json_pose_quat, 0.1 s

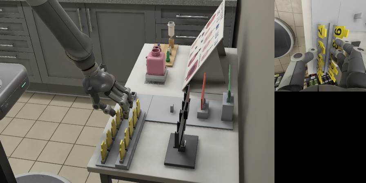R 501 97 80, 33 3 -94, 94 -5 33, 26, tips 0 -8 174, 30 54 178, 0 41 178, -30 54 178. Base. Camera 813 -834 835, -19 80 -57, 98 19 -6
{"arm": {"position": [0.501, 0.097, 0.080], "rotation": [0.103, 0.713, 0.680, 0.132], "gripper": 0.026, "thumb": [0.000, -0.008, 0.174], "index": [0.030, 0.054, 0.178], "middle": [0.000, 0.041, 0.178], "ring": [-0.030, 0.054, 0.178]}, "base": [0.000, 0.000, 0.000]}

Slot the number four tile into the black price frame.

{"arm": {"gripper": 0.008, "thumb": [0.000, 0.002, 0.168], "index": [0.030, 0.055, 0.178], "middle": [0.000, 0.033, 0.179]}}
